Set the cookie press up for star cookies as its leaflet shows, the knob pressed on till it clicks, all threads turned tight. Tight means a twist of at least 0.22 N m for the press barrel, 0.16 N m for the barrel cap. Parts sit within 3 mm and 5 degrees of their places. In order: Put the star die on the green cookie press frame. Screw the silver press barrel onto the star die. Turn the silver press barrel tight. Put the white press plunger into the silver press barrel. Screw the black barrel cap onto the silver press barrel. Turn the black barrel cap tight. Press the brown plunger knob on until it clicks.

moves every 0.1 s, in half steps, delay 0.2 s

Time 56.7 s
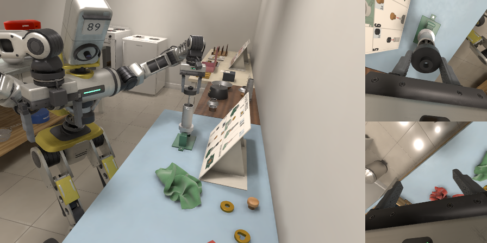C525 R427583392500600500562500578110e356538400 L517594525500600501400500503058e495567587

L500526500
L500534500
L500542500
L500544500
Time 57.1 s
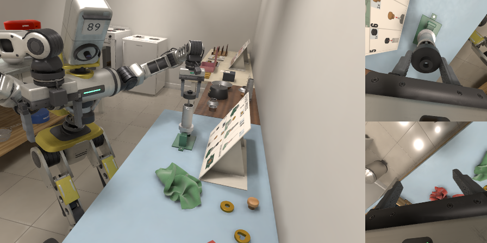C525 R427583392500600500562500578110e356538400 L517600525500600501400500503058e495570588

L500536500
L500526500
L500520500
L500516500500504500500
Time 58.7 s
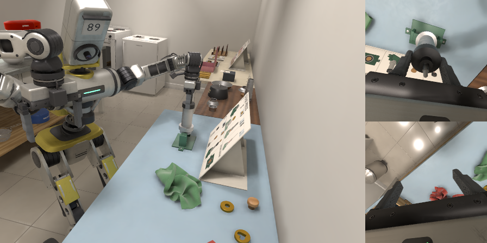C525 R427583392500600500562500578110e356538400 L517610525500600500537500593058e495576590

L500504500500612500500
L500502500500612500500
L500502500500614500500e499498502
L500502500500614500500
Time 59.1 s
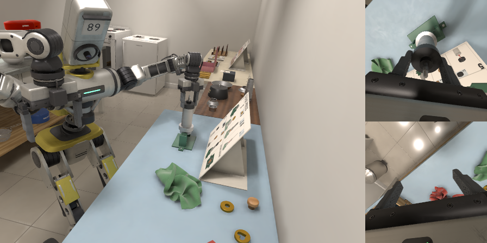C525 R427583392500600500562500578110e356538400 L517610525500600499594500533058e495577590

L500502500500612500500
L500502500500610500500
L502502501500612500500
L502502501500612500500
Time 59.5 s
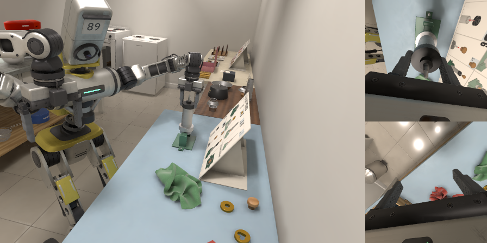C525 R427583392500600500562500578110e356538400 L517610525499600500586500450058e495577590

L502502501500612500500e497494501
L502502501500612500500
L502500501500610500500
L502500501500610500500
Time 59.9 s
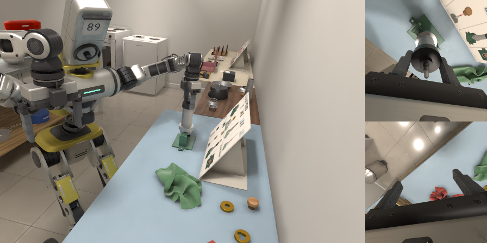C525 R427583392500600500562500578110e356538400 L517610525499600500518500402058e495577590

L502500501500612500500
L502500501500610500500
L502500501500598500500
L500500500500578500500
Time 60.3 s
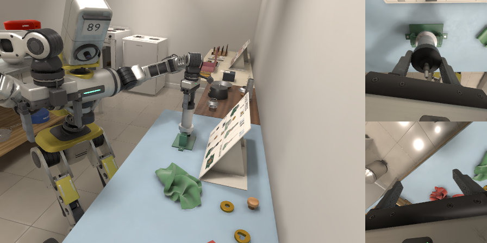C525 R427583392500600500562500578110e356538400 L517610525499600501438500421058e496578589

L500500500500546500500
Le496492503
hold
hold
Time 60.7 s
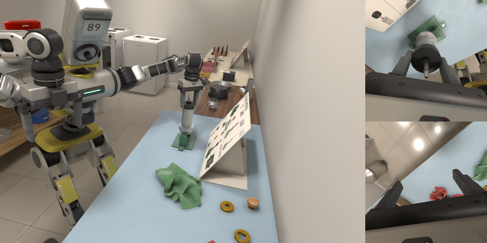C525 R427583392500600500562500578110e356538400 L517610525500600501414500450058e495577590

hold
L500500500500500500512
hold
hold
hold
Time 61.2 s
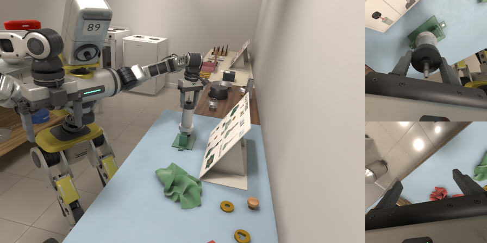C525 R427583392500600500562500578110e356538400 L517610525500600501414500450070e495577590

L500500500500494500500
L500500500500466500500
L500500500500432500500
L500500500500406500500
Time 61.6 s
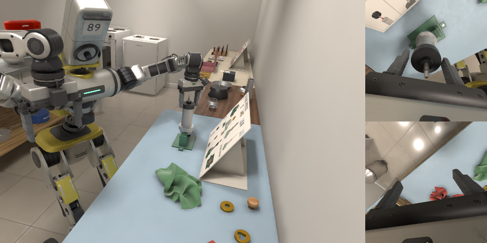C525 R427583392500600500562500578110e356538400 L517610525500600501417500445070e495577590

L500500500498392499500
L500500500500386500500
L500500500500386500500
L501500498501386498500e499496502
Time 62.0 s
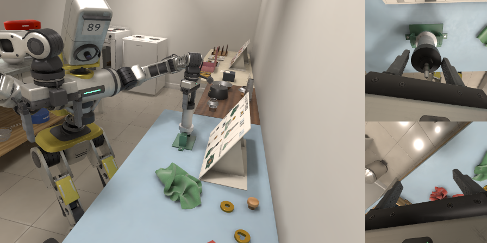C525 R427583392500600500562500578110e356538400 L517610525500600500475500403070e495578590

L500500500500384500500
L500498500500384500500
L500500500500384500500
L500500500500386500500e497492501
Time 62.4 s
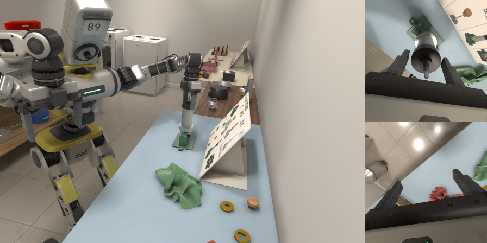C525 R427583392500600500562500578110e356538400 L517610525500600500559500419070e495577590

L500500500500386500500
L500498500500384500500
L500500500500384500500
L500500500500384500500
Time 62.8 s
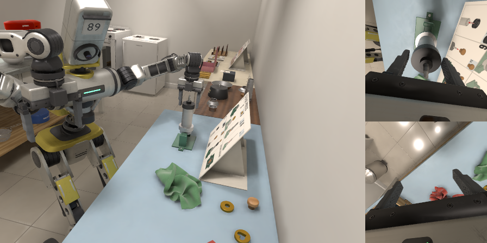C525 R427583392500600500562500578110e356538400 L517610525500600500600500494070e495577590

L500500500500386500500
L500500500500386500500
L500500500500384500500e498498503
L500500500500384500500
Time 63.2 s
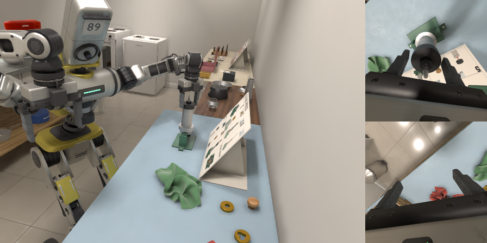C525 R427583392500600500562500578110e356538400 L517610525500600500568500574070e495577590

L500500500498386499500
L500502500500386500500e496494503
L500500500500384500500
L501498498498384499500
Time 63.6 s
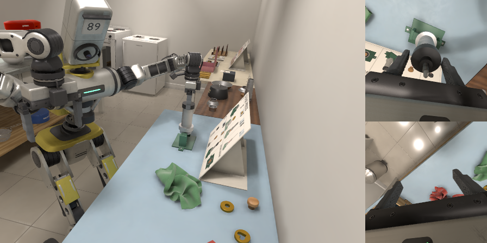C525 R427583392500600500562500578110e356538400 L517610525500600500486500599070e495576590

L500500500500388500500
L500500500500400500500
L500500500500418500460
L500500500500452500460
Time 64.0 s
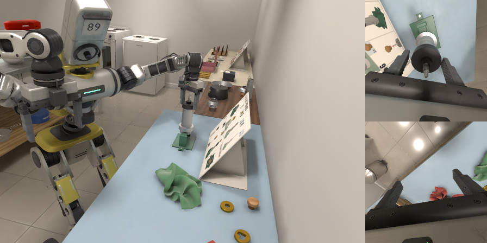C525 R427583392500600500562500578110e356538400 L517610525500600500416500554070e495576590

L500500500500484500460
L500500500498498499490
L500500500498506499490
L500500500500536500490
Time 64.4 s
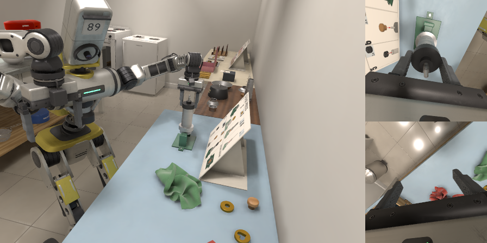C525 R427583392500600500562500578110e356538400 L517610525500600500403500526059e495576590

L500500500500568500500
L500500500500594500500e497494501
L500500500500608500500
L500500500500614500500
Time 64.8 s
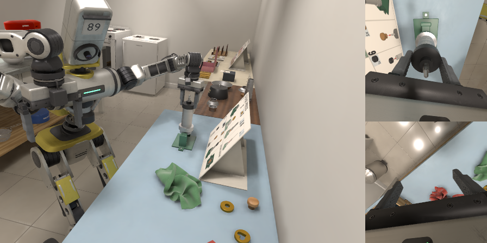C525 R427583392500600500562500578110e356538400 L517610525500600500419500559059e495576590

L500500500500616500500
L500500500500616500500
L500500500500616500500
L500500500500616500500e499498502
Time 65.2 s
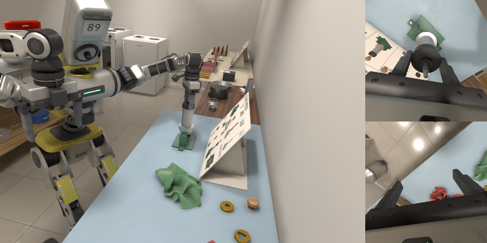C525 R427583392500600500562500578110e356538400 L517610525500600500493500600059e495577590

L500500500500616500500
L500500500500616500500
L500500500500616500500
L500500500500616500500
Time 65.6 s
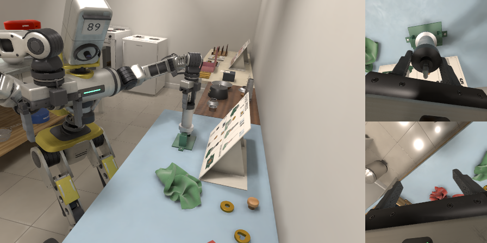C525 R427583392500600500562500578110e356538400 L517610525500600500573500568059e495577590

L500500500500616500500e499500502
L500500500500616500500
L500500500500616500500
L500500500500616500500
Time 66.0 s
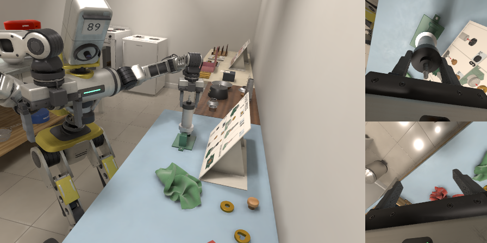C525 R427583392500600500562500578110e356538400 L517610525500600500599500486059e495577590

L500500500500616500500e497494501
L500500500500616500500
L500500500500616500500
L500500500500616500500
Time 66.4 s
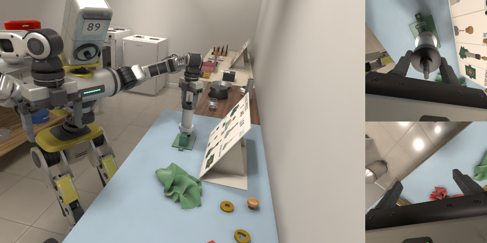C525 R427583392500600500562500578110e356538400 L517610525500600500552500414059e495577590

L500500500500616500500
L500500500500616500500
L500500500500614500500
L500500500500602500500
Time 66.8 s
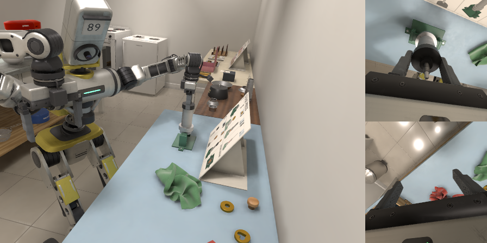C525 R427583392500600500562500578110e356538400 L517610525500600500466500406059e495578590

L500500500500582500511e497492501
L500500500500546500500
L500500500500516500500
hold
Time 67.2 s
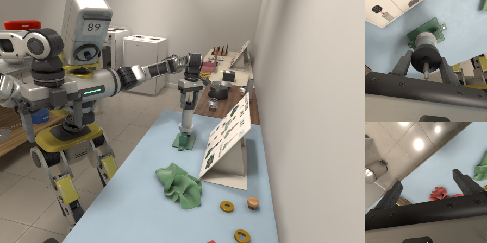C525 R427583392500600500562500578110e356538400 L517610525500600500414500449070e495577590

L500500500500494500500
L500500500500470500500
L500500500500442500500
L500500500500420500500
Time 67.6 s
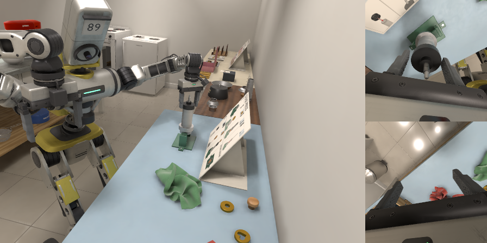C525 R427583392500600500562500578110e356538400 L517610525500600500415500448070e495577590

L500500500500408500500
L500500500500404500500
L500500500500404500500
L500500500500402500500
